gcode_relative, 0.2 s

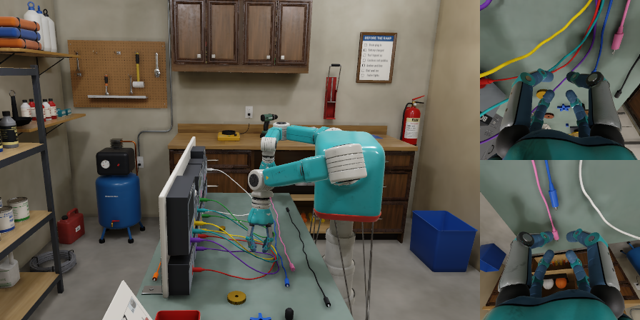R 355 -190 94, 2 -21 -98, 73 -67 16, 32, tips 0 -23 124, 22 0 123, 0 22 123, -23 0 123. L 293 485 93, -2 20 -98, -62 -77 -15, 31, tips 0 22 123, 23 0 123, 0 -22 123, -23 0 123. Base. Camera 151 1499 626, 20 -95 -24, -98 -21 2

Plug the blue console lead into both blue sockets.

T1 G91 G1 X-1.3 Y0.7 Z0.9
T2 G91 G1 X-2.5 Y0.4 Z-0.1 A0.0 B0.0 C0.0 S31.4
M100 (base) -3.4 -3.0 3.4
